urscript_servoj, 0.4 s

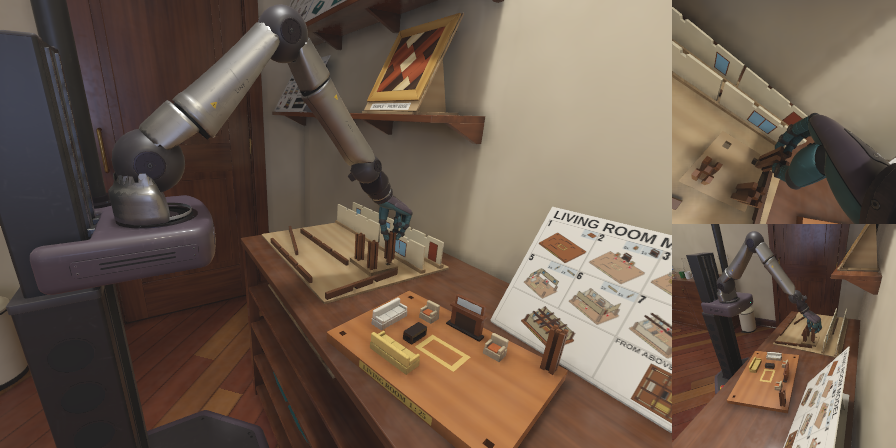R joints 0 48 2 93 -25 2 24, 653 24 121, 0 0 -100, 100 1 0, 17, tips 15 30 124, 24 61 126, 6 61 125, -9 40 60, -21 40 54. Torso joints 695. Base. Camera 71 -690 460, 46 83 -32, 88 -48 2
servoj([0.0060, 0.8397, 0.0268, 1.6295, -0.4368, 0.0308, 0.4230])
rq_move(211)
set_thumb([0.015, 0.030, 0.124])
set_index([0.024, 0.061, 0.126])
set_middle([0.006, 0.061, 0.125])
set_ring([-0.009, 0.040, 0.060])
set_little([-0.021, 0.040, 0.054])
set_torso([0.695])
set_base([0.000, 0.000, 0.0000])

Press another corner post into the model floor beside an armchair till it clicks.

servoj([0.4608, 0.8073, 0.3593, 1.7154, -0.5956, 0.0438, 0.1961])
rq_move(251)
set_thumb([0.016, 0.044, 0.120])
set_index([0.023, 0.054, 0.124])
set_middle([0.005, 0.054, 0.122])
set_ring([-0.010, 0.042, 0.056])
set_little([-0.021, 0.041, 0.051])
